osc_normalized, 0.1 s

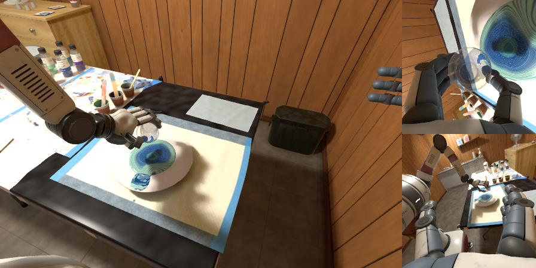R 533 -195 385, -4 100 -7, 97 2 -26, 126, tips 0 -75 145, 23 74 147, 0 74 147, -23 74 147. L 610 313 127, 73 -26 -63, -54 36 -76, 48, tips 0 34 144, 23 -27 146, 0 -32 147, -23 -27 146. Camera 206 23 549, 70 21 -68, 28 -96 0

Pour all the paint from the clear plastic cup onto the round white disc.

[0.000, -0.001, 0.000, 0.000, 0.000, 0.000, -1.00, 0.000, 0.000, 0.000, 0.000, 0.000, 0.000, 0.000, 0.000, 0.000, 0.000, 0.000, 0.000, -0.003, 0.011, -0.012, -0.069, 0.051, 0.067, 0.47, 0.000, 0.000, 0.000, 0.000, 0.000, 0.000, 0.000, 0.000, 0.000, 0.000, 0.000, 0.000]
